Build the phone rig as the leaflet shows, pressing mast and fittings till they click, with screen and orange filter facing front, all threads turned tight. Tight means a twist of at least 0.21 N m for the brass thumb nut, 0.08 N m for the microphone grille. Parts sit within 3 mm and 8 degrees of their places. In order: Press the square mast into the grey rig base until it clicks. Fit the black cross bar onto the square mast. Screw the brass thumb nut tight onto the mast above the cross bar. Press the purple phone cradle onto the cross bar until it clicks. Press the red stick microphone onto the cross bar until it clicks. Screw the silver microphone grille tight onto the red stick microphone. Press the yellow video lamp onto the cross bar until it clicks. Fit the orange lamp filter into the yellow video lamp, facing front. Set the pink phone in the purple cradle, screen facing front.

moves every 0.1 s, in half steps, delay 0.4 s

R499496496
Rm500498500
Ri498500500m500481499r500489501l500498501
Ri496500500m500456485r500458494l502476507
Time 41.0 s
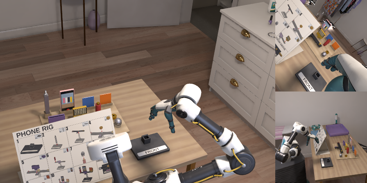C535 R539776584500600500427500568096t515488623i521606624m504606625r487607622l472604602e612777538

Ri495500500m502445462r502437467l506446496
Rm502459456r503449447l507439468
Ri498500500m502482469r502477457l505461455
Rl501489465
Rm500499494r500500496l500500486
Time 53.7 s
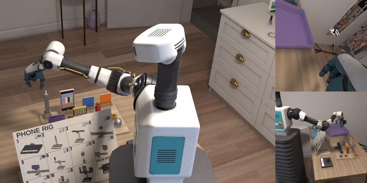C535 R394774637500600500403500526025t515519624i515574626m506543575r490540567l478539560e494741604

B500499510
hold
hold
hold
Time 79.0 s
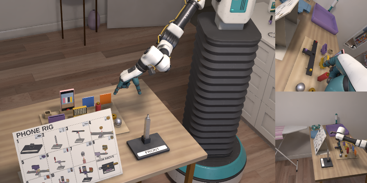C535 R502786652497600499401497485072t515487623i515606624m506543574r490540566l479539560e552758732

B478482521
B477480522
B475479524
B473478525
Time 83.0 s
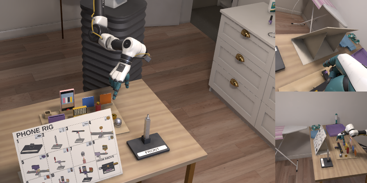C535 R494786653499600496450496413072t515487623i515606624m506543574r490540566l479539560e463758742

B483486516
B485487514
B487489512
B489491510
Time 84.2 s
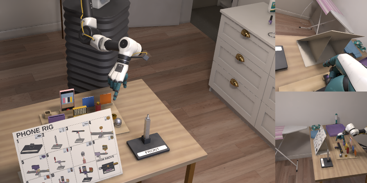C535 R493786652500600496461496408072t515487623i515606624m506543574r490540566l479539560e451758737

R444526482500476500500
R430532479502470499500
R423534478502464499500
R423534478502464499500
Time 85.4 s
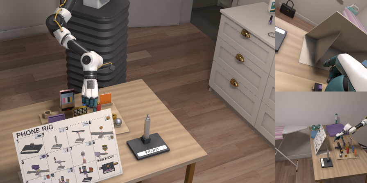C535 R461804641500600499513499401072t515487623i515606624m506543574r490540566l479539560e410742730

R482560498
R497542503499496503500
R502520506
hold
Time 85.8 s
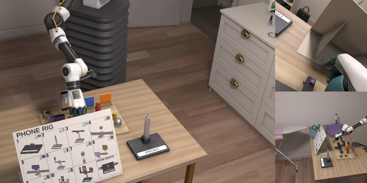C535 R447815635501600500534500406072t515487623i515606624m506543574r490540566l479539560e408739730

hold
R500496504500500500500
hold
hold
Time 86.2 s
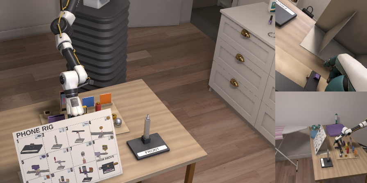C535 R446823635500600500537500407072t515487623i515606624m506543574r490540566l479539560e416747731

hold
hold
R502492506
R503492507
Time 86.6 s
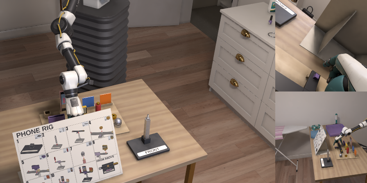C535 R445823635500600500538500407072t515487623i515606624m506543574r490540566l479539560e416747731

hold
hold
hold
Rm500500501
Ri503500500m499501512
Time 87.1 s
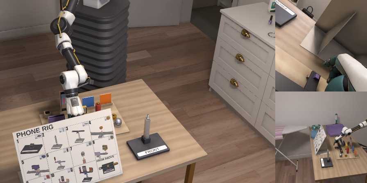C535 R446823635500600500538500407072t515487623i515606624m506543574r490540566l479539560e415747731

Ri506500500m498514534
Ri507500500m499537546
Ri506501500m501557536
Rm502543517
Rm501526502
Rm500512499
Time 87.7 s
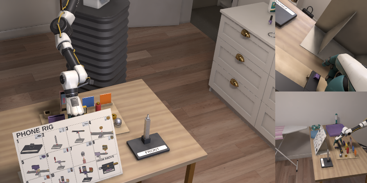C535 R446823635500600500537500407075t515487623i519605624m505549599r490540566l479539560e415747731

hold
R504482505
R508462505
R526446512500496500500
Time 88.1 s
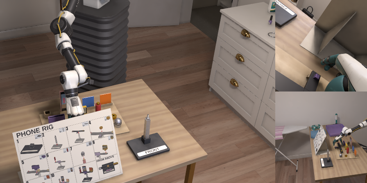C535 R446823635500600500537500407096t515487623i524606624m506601625r490540566l479539560e415747731

R555444520500494500500
R577450524500492500500
R589458526500490500500
R592464528500490500500
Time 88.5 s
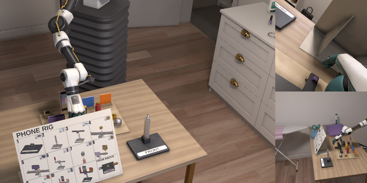C535 R447819635500600500538500407096t515487623i524606624m506606625r490540566l479539560e413745731

R588466525500490500500
R576470521500492500500
R558478517500494500500
R533486513500496500500
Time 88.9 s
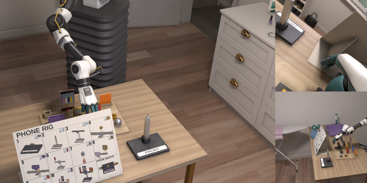C535 R463809640500600500544500410096t515487623i524606624m506606625r490540566l479539560e411742730

R513492506
hold
R499496503
hold
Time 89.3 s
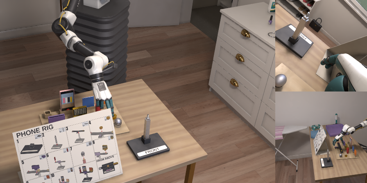C535 R477805644500600500548500412096t515487623i524606624m506606625r490540566l479539560e417747730

B499497496
B497490483
B495482467
B493478458
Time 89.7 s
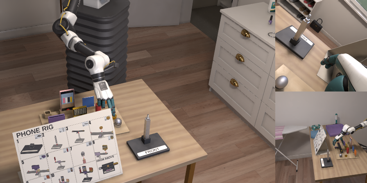C535 R478804644500600500549500413096t515487623i524606624m506606625r490540566l479539560e418747730

B493478460
B496485474
hold
hold
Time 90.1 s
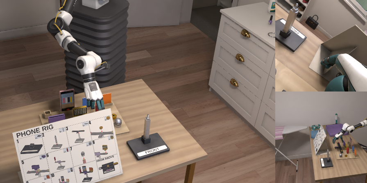C535 R462804639499600500543500410096t515487623i524606624m506606625r490540566l479539560e411747729

hold
R503496503500500500500
hold
hold
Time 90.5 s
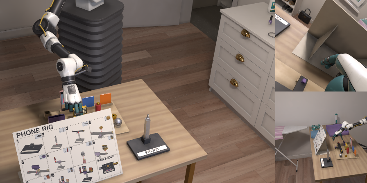C535 R444805635500600500537500407096t515487623i524606624m506606625r490540566l479539560e396747729

hold
hold
hold
R501516504
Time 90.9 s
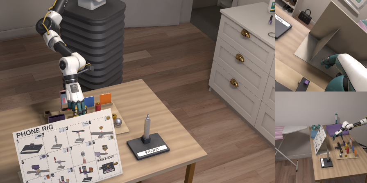C535 R446804635500600500537500407096t515487623i524606624m506606625r490540566l479539560e397747729

R501542502
R501566502
R501572502
R501564504
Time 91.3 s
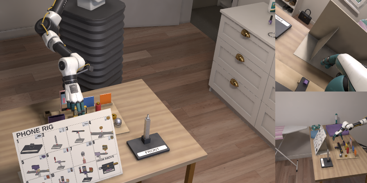C535 R445804635500600500537500407096t515487623i524606624m506606625r490540566l479539560e397747729

R501542504
R500518504
hold
hold
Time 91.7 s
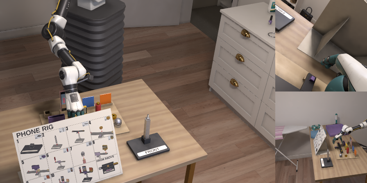C535 R445819635500600501537500407096t515487623i524606624m506606625r490540566l479539560e405754731

hold
hold
R501496504
R501504502
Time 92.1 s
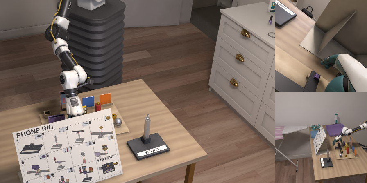C535 R445823635500600500537500407096t515487623i524606624m506606625r490540566l479539560e409756732

R501518502
R501530502500498500500
R501538502
R498536501
R501530504
R501516504
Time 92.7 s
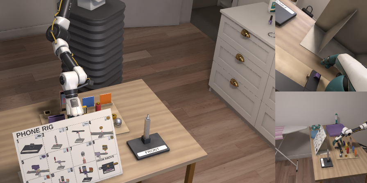C535 R445825635500600500537500407096t515487623i524606624m506606625r490540566l479539560e411757732

hold
R500496504
hold
hold
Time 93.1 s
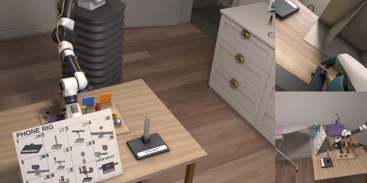C535 R445833635500600500538500407096t515487623i524606624m506606625r490540566l479539560e418757731

hold
hold
R497496503
hold
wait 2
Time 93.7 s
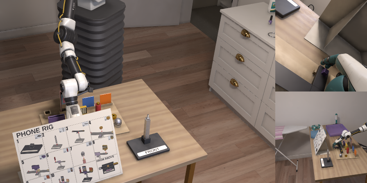C535 R445835635500600500538500407096t515487623i524606624m506606625r490540566l479539560e420758731

Rt500512502i500483502m500487501
hold
Rt500514501m500488500
Rt500506501i499500500m501500500
Rt501521502i499493501m500495500r500500498l500500498
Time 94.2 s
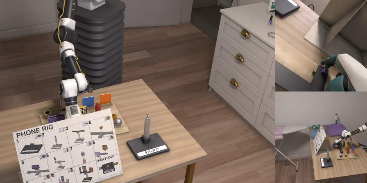C535 R445835635500600500538500407096t515487623i524606624m506606625r490540566l479539560e420757731

Rt502535501i498485501m500487499r500500497
R501482504t502537500i499481502m500483499l501500497
R503460503500502500500t502537498i499478501m500480499r500500497
R508434504500504500500m500480498r500500497l501500498
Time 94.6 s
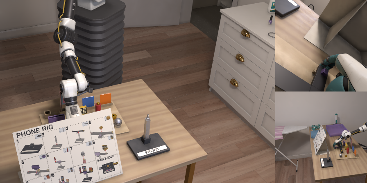C535 R445835635500600500538500407085t515495624i524595625m506596625r490540566l479539560e420757731

R516412503500506500500l500500498
R523400498500510500500i498478500r500500497l500500498
R526400496500512500500
R530402495500514500500m499482498r500501497l500501498
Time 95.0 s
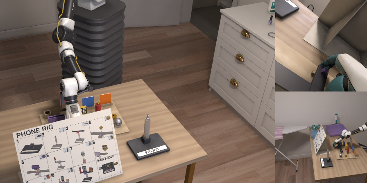C535 R445832634500600500537500407082t515499625i524596626m506596625r490540563l479539557e417757731

R530404495502514499500
R530404495502512499500
R530404495500512500500m500482499r500501498l500501498
R530402495500514500500
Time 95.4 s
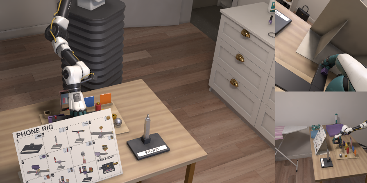C535 R449813634500600499531500405082t515498625i524595626m506595625r490540560l479539554e408754730

R531402497500514500500
R531404497500512500500r499501499
R528410496500512500500
R525420497500510500500
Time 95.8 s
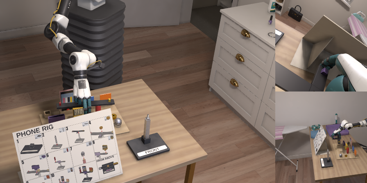C535 R456794632500600500522500402082t515498625i524595625m506595625r490541557l478541552e409750727

R519438499501508502500
R511462500
R505482502500502500500
hold
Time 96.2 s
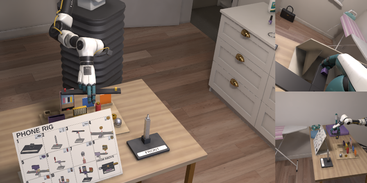C535 R462774631500600500512500401082t515498625i524595625m506595625r490542556l478541551e417747722

hold
R497494503
R499494503 B500498504
B501491516
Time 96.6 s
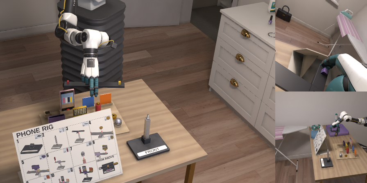C535 R465766630500600500508500400082t515498625i524595625m506595625r489542556l478541551e424745721

B502481532
Rt501537498r500501500 B504471547
B505464558
B506460566
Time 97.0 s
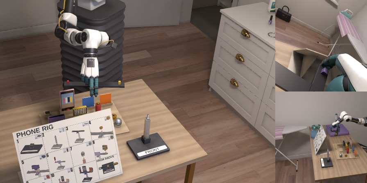C535 R465766630500600500508500400082t515498625i524595625m506595625r489542556l478541551e424745720

B507459570
B506461567
B505465560
B504472548
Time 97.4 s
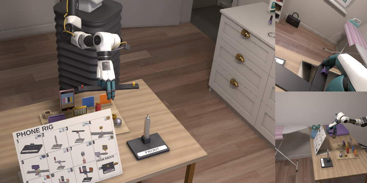C535 R486766624500600500521500402082t515498625i524595625m506595625r490543556l478541551e433744708

B503480535
B501490518
hold
hold
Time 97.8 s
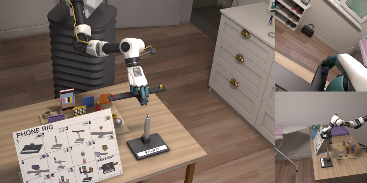C535 R519767618500600500540500408082t515498625i524595625m506595625r490543556l478541551e451745692

hold
hold
hold
hold
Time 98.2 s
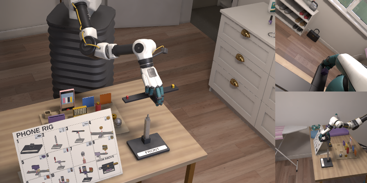C535 R531766619500600500546500411082t515498625i524595625m506595625r490543556l478541551e458745687

hold
hold
R497512503
R496534501
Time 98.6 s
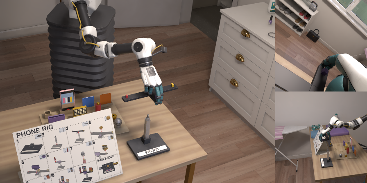C535 R530766619500600500546500411082t515498625i524595625m506595625r490543556l478541551e458745687

R495560498499502498500
R494572496
R492578496
R494570500
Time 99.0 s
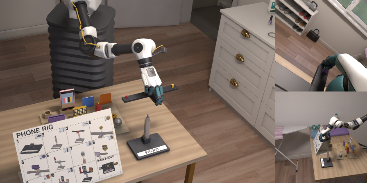C535 R530767619500600500546500411082t515498625i524595625m506595625r490543556l478541551e457745687

R496552501
R497534503499502498500
R499514503
hold
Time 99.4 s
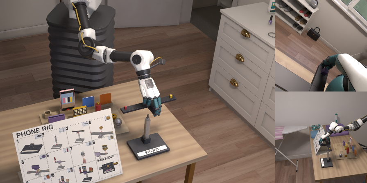C535 R530782618501600500545499411082t515498625i524595625m506595625r490543556l478541551e456750690

hold
hold
R498500501
R498508501
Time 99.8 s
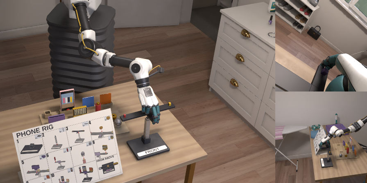C535 R529792618501600500544499410082t515498625i524595625m506595625r490543556l478541551e455752692

R499512503501502502500
R499512503
R499516503500500500500
R499522503
R497526503
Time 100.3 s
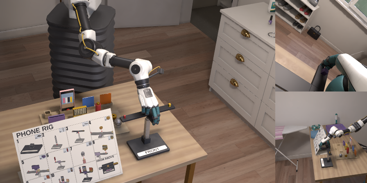C535 R529793617501600500544499410082t515498625i524595625m506595625r490543556l478541551e456752692

R499522503
R497512503
hold
R497500503
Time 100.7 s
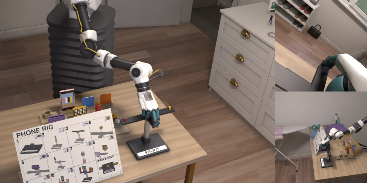C535 R529798617501600500544500410082t515498625i524595625m506595625r490543556l478541551e457753694

hold
Rt501528500i500485501m500487499
Rt500509501i500495501m500495500
R497498503t500499500i500501500m500501500
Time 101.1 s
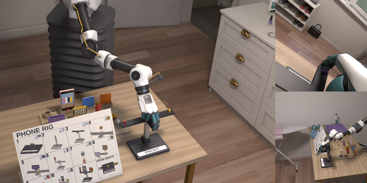C535 R529801617501600500544499410082t515498625i524595625m506595625r490543556l478541551e458754694

Rt500497500i499503500m500503500
Rt500496500i500505500m500505500
R499494503t500492499i499507500m500511500r500498503l500500503
R499490503i500507499m500508500r500497504l500499503
R499480503r500499505l501498506
R500472504r500500503l501499503
R499462503r500500502l500500503
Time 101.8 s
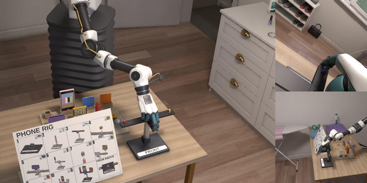C535 R529801617501600500543500410090t515494624i524599625m506598625r490543556l478541551e458754694

R497460503r500500502l500500502
R499470503r500500502
Rr500500502
Rr500500502l501500501
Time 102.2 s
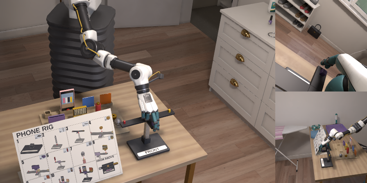C535 R529798617501600500544499410096t515487623i524606624m506606626r490541561l478540556e458754694

Rr500500502
hold
R497496503l500499501
R497486503500496500500t500516502i500488501m500488500
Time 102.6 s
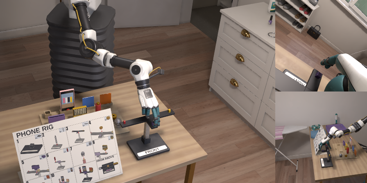C535 R529793617501600500544499410096t515487622i524606624m506606626r490541564l478540558e457752693

R498468505500492500500
R496454506500484500500i500488500m500489500
R493448509500472500500i500489500m500489500
R492448512500464500500i500488500m500488500
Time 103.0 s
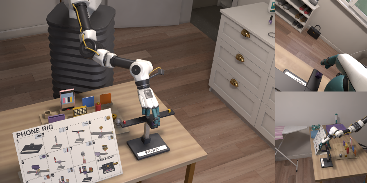C535 R529793617501600500544500410096t515488623i524605624m506606626r490541565l479539559e457752693

R492448514500462500500t500502498i500488500m500488500
R490454514500462500500t500508499i500496500m500495500
R489460517500460500500t500510500i500497500m500495500
R486472520502460499500t500503500i500497500m500497499
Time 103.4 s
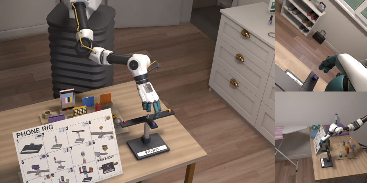C535 R529785618501600500557500418069t515504626i524587626m506589626r490541566l478539560e452750689

R483482523502462499500t501513499i499491499m500490498r500500498l501501498
R478494527500462500500t500503500i500498500m500498500r500499500l501500500
R475506531499462498500t501516498i500494499m500494499r500500499l500500498
R471520537501462497500t500497500i501504500m500504501r500500502l500500501
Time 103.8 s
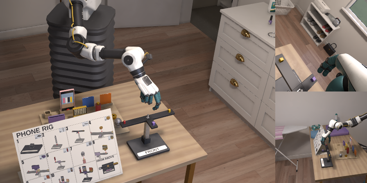C535 R527776621500600500578500438053t515512624i524580626m506580626r490541566l478539560e443743682

R468530540502462499500r500500501
R466536540500462500500
R464538541500462500500
R464538541500462500500
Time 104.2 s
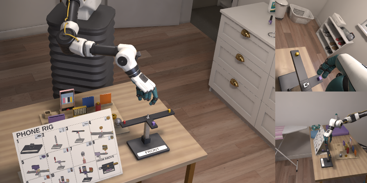C535 R522777626501600499592499462036t516522624i523573625m506574624r490540565l479539558e431734677

R467536542500462500500
R465536543500462500500
R463538544503460501500
R465538543503462501500
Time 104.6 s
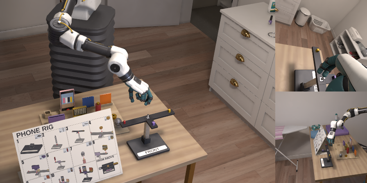C535 R515785635501600500599499489047t515516624i524578625m506578625r490540566l479539560e422719673

R466538545502462499500
R463538544500460500500
R463538544500460500500
R465536543500460500500
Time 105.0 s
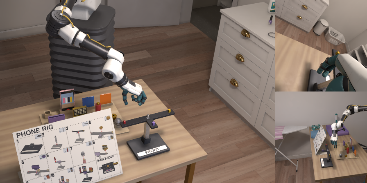C535 R508794643500600500598500517048t515515624i524578625m506578625r490540566l479539560e422709671

R467536542498462501500
R467536542498462501500
R465538543501462502500
R467538542501462502500
